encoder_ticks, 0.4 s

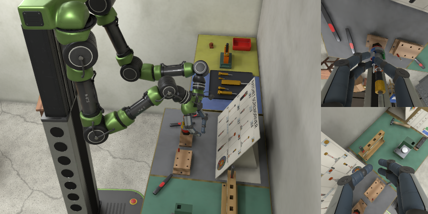R joints -14 -5 129 -7 -73 140, 521 -198 1173, 37 -44 -82, -77 -64 0, 11, tips 0 -12 146, 12 17 146, -12 14 146. L joints -5 12 89 44 -101 110, 497 99 1021, -19 -3 -98, 3 -100 3, 3, tips 0 7 144, 12 -17 146, -12 -9 146. Torso joints 832. Base. Camera 424 -1361 2223, -4 78 -62, 100 4 -2
1886,1995,3511,1966,1216,3640,11,0,-12,146,12,17,146,-12,14,146,1986,2183,3056,2544,899,3295,3,0,7,144,12,-17,146,-12,-9,146,832,0,0,2048

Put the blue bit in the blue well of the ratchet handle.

1886,1995,3511,1966,1216,3640,11,0,-12,146,12,17,146,-12,14,146,1983,2179,3056,2544,904,3294,1,0,4,143,12,-17,146,-12,-3,144,832,0,0,2048
